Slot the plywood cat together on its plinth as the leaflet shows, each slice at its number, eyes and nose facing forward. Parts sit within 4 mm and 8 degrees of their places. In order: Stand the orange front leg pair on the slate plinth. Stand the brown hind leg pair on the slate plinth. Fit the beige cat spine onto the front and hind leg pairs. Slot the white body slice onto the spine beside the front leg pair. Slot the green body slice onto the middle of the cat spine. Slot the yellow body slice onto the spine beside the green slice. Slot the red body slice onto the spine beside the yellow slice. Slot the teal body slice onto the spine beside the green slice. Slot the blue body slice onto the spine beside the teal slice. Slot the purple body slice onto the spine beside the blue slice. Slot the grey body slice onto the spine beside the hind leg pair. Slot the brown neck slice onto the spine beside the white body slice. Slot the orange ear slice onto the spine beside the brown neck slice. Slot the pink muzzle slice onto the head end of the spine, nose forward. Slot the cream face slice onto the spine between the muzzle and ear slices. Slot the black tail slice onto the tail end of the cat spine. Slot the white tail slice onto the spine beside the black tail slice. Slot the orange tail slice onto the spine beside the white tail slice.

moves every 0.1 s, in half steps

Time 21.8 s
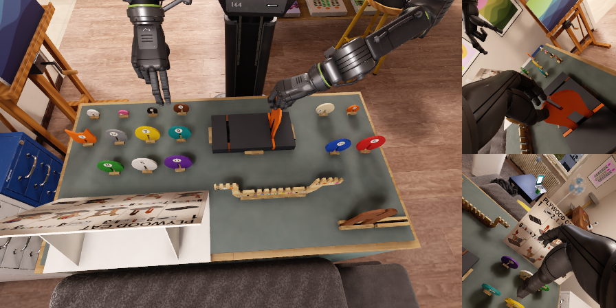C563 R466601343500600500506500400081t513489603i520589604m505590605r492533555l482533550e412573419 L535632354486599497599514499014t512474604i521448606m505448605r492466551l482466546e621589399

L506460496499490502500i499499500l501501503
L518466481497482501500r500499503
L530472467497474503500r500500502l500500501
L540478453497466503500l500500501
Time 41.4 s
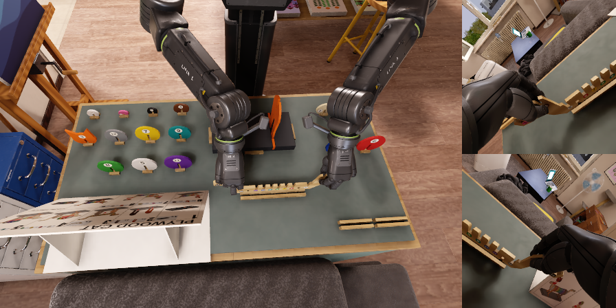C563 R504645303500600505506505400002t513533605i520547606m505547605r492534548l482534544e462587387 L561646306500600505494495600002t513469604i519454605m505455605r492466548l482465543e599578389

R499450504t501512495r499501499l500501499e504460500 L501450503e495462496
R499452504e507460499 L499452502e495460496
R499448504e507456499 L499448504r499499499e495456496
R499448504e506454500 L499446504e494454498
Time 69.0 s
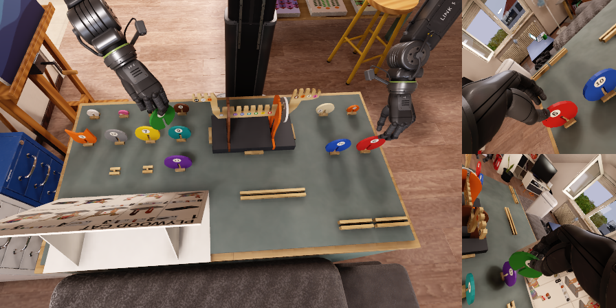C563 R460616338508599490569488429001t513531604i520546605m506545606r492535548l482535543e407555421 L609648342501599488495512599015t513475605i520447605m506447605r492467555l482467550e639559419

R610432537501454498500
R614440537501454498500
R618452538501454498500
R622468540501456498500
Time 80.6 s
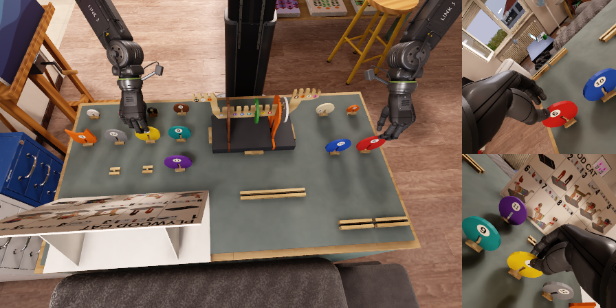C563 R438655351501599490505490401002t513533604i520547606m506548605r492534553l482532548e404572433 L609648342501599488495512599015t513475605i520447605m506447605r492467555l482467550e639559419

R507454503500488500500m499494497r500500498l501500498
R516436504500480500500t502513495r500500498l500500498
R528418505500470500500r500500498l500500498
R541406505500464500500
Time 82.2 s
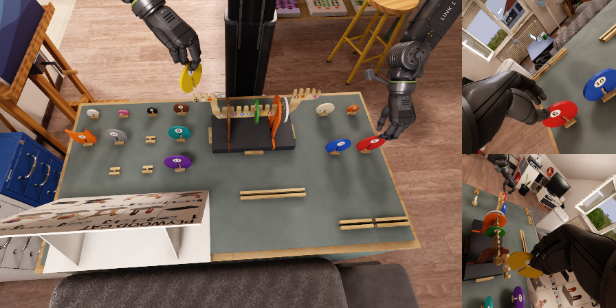C563 R481597354508599494583490445002t513533604i520547605m505547605r492535547l482535543e406546421 L609648342501599488495512599015t513475605i520447605m506447605r492467555l482467550e639559419

R620512511501456498500e561512423
R618522511498456499500e570518422
R616532512498456499500e575524426
R612538510499456497500
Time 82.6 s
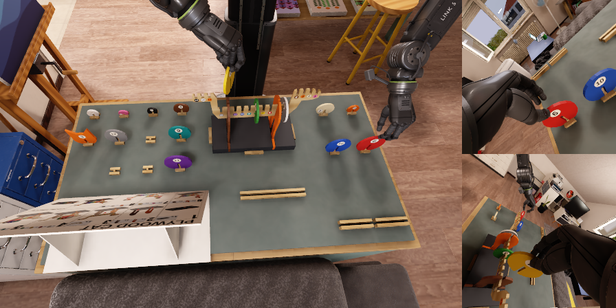C563 R503600355510599497595490471002t513533604i520547605m505547605r492536547l482535543e418548407 L609648342501599488495512599015t513475605i520447605m506447605r492467555l482467550e639559420

R608548511501458498500
R600552509499458497500
R581554508498464499500
R557554508498470499500
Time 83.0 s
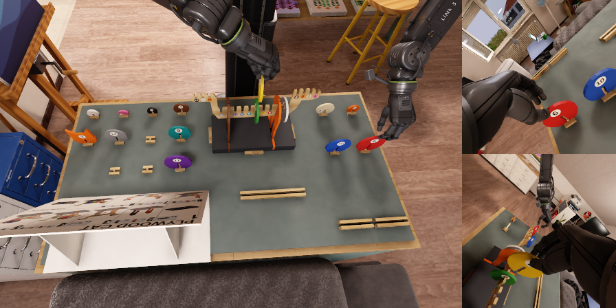C563 R522610357511599500599489496002t513533604i520547605m505547605r492536547l482535543e433557397 L609648342501599488495512599015t513475605i520447605m506447605r492467555l482467550e639559420

R530546506498482499500
R510536506498490499500
R500520504
hold
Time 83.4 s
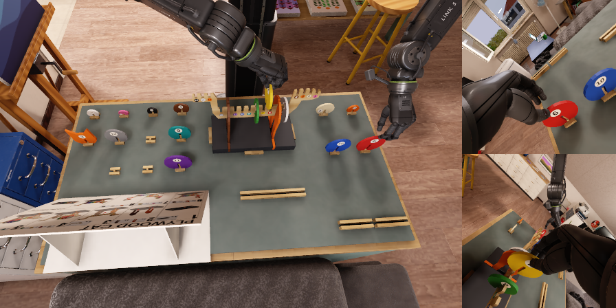C563 R526616357511599500599489505002t513533604i520547605m505547605r492536547l482535543e438562395 L609648342501599488495512599015t513475605i520447605m506447605r492467555l482467550e640559420

R497502501500500500500
hold
hold
hold
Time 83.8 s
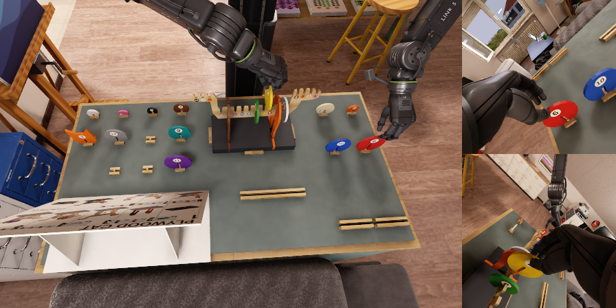C563 R526617357511599500599489505002t513533604i520547605m505547605r492536547l482535543e438563395 L609648342501599488495512599015t513475605i520447605m506447605r492467555l482467550e639559420

R496498505
R493498506e501492498
R491500505499502502500e501492498
R491500505
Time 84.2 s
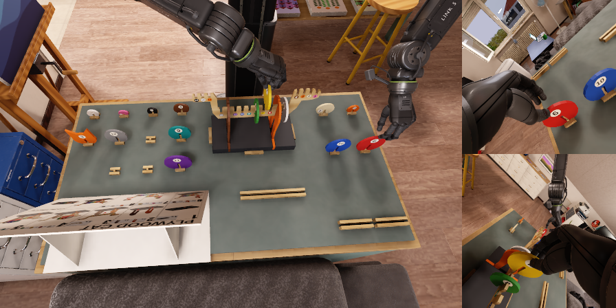C563 R525617357510599500599490505002t513533604i520547605m505547605r492536547l482535543e438561395 L609648342501599488495512599015t513475605i520447605m506447605r492467555l482467550e639559420

R494504504
R497508503
R499512502
R499512502
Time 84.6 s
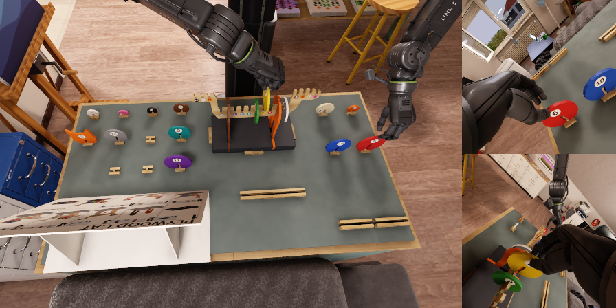C563 R525619357510599500599490505002t513533604i520547605m505547605r492536547l482535543e438562396 L609648342501599488495512599015t513475605i520447605m506447605r492467555l482467550e639559420

R499512504
R499512504
R499512504
R497512503
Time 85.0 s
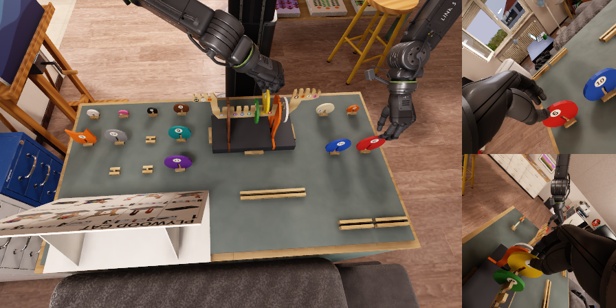C563 R525622357510599500599490505002t513533604i520547605m505547605r492536547l482535543e438564396 L609648342501599488495512599015t513475605i520447605m506447605r492467555l482467550e639559420

R497512503
R497512503
R499512502
R499512502
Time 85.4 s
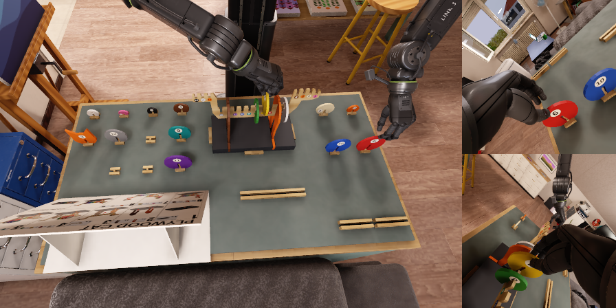C563 R525624357510599500599490505002t513533604i520547605m505547605r492536547l482535543e438565396 L609648342501599488495512599015t513475605i520447605m506447605r492467555l482467550e639559420

R499512504
R497512503
R497512503
R497512501
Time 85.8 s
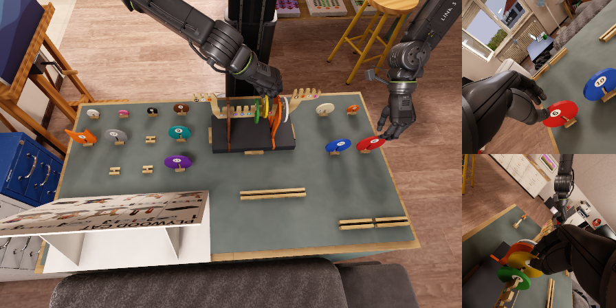C563 R525627357510599500599490505002t513533604i520547605m505547605r492536547l482535543e439567396 L609648342501599488495512599015t513475605i520447605m506447605r492467555l482467550e639559420

R499512502
R499512504
R499512504
R499512504
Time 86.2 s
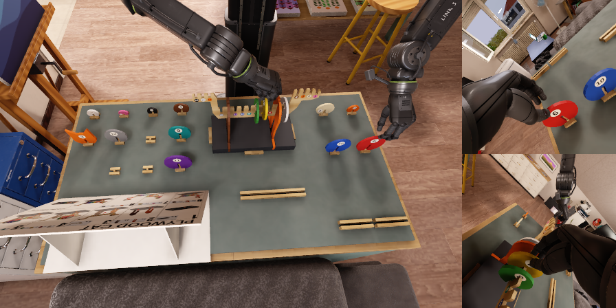C563 R525629358510599500599490505002t513533604i520547605m505547605r492536547l482535543e439568396 L609648342501599488495512599015t513475605i520447605m506447605r492467555l482467550e639559420

R499512502
R497512501
R497512503
R499512504
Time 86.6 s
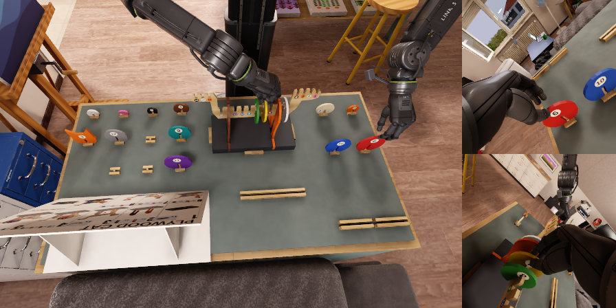C563 R525632357510599500599490505002t513533604i520547605m505547605r492536547l482535543e440570397 L609648342501599488495512599015t513475605i520447605m506447605r492467555l482467550e639559420

R499512504e508502497
R499512504
hold
R497502501
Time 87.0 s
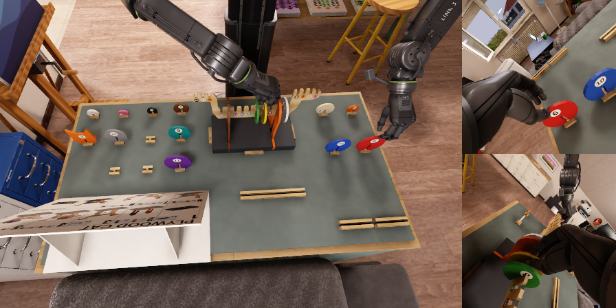C563 R525634358510599500599490505002t513533604i520547605m505547605r492536547l482535543e441570397 L609648342501599488495512599015t513475605i520447605m506447605r492467555l482467550e639559420

hold
hold
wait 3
R496498505
hold
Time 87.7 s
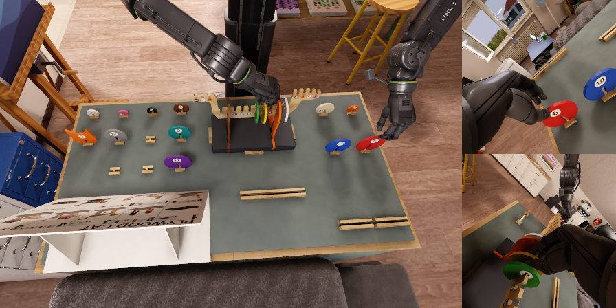C563 R525634358510599500599490505002t513533604i520547605m505547605r492536547l482535543e441570397 L609648342501599488495512599015t513475605i520447605m506447605r492467555l482467550e639559420

Rt503512496i498492497m500495498
hold
hold
R499498502t501506498i499496498m500498499 L497508503497498501500
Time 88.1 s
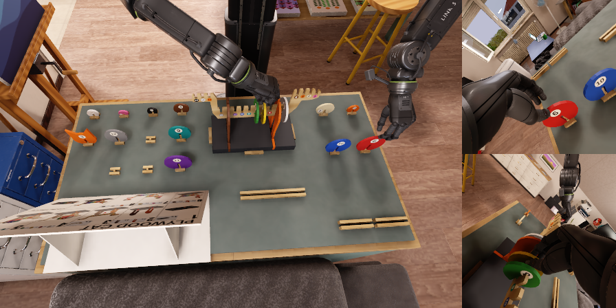C563 R524634358510599500599490505002t513533604i519547605m506547605r492536547l482535543e440570397 L609648342501599488495512599015t513475605i520447605m506447605r492467555l482467550e639559420

Rt499500500i501500500m499500500 L496520500t500496500i500502500m500503500
R501498503t500499500i500501500m500501500 L496528500t500494500i500504500m500505500
R501498503t500499500i500502500m500502500 L497526501t500494500i500504500m500506500
R501496503t500499500i500502500m500503500 L499518504t500494500i500505500m500506500
